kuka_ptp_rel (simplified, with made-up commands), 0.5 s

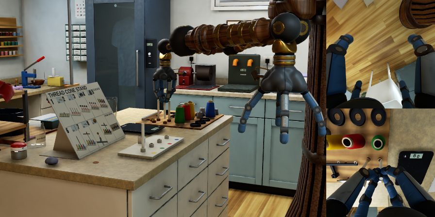R joints 59 77 -90 101 77 -92 9, 683 -347 1005, 1 0 -100, 84 54 1, 6, tips 0 -11 180, 13 0 179, 1 15 180, -13 0 180. L joints 27 84 86 119 -87 -96 -55, 150 747 1099, 0 0 -100, 0 -100 0, 195, tips 0 110 179, 110 0 179, 0 -110 179, -110 0 179. Torso joints 405. Base. Camera 248 2052 1376, 18 -97 -17, -98 -18 0

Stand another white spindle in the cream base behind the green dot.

R: PTP_REL {A1 -7.35, A2 1.44, A3 1.46, A4 2.97, A5 2.01, A6 -2.08, A7 10.15}
R: GRIP(0.5)
R: SET_index({index_x -1.0, index_y 0.9, index_z -0.9})
R: SET_middle({middle_x 0.0, middle_y -1.1, middle_z -1.1})
